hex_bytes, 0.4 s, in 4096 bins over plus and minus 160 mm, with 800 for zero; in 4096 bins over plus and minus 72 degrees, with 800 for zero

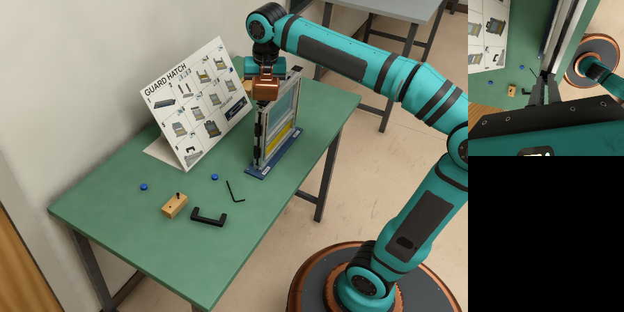R 82 691 979, 0 100 0, 100 0 -2, 9. Camera 977, 0 68 73, 100 0 0

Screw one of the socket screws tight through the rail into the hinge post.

7FE80080080380ACF7FF6
